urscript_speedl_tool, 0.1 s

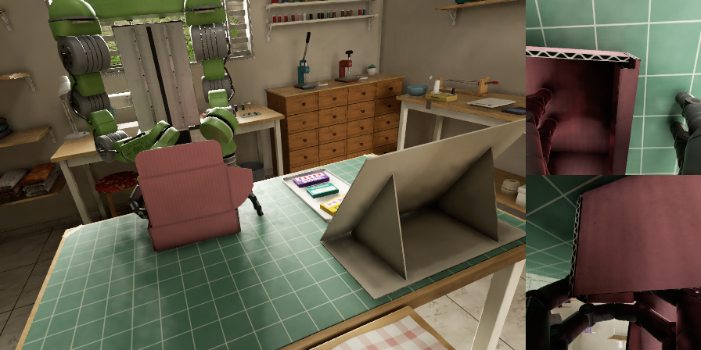R -329 392 652, -5 62 -78, 100 -1 -7, 7, tips 18 -11 130, 18 12 128, -18 6 130, -18 -4 131. L -125 439 713, 0 100 -1, 96 1 29, 126, tips 19 74 147, 18 -74 146, -18 -73 147, -18 74 146. Base. Camera 453, -4 41 91, 100 9 0

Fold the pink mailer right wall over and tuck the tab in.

speedl(in_tool([0.023, 0.001, 0.015, 0.01, 0.25, 0.01]), a=5) # right
rq_move(255) # right
set_thumb([0.000, 0.000, 0.000]) # right
set_index([0.000, 0.000, 0.000]) # right
set_middle([0.000, 0.000, 0.000]) # right
set_ring([0.000, 0.000, 0.000]) # right
speedl(in_tool([0.004, -0.002, -0.003, 0.00, 0.00, 0.00]), a=5) # left
rq_move(18) # left
set_thumb([0.000, 0.000, 0.000]) # left
set_index([0.000, 0.000, 0.000]) # left
set_middle([0.000, 0.000, 0.000]) # left
set_ring([0.000, 0.000, 0.000]) # left
set_base([0.000, 0.000, 0.00])
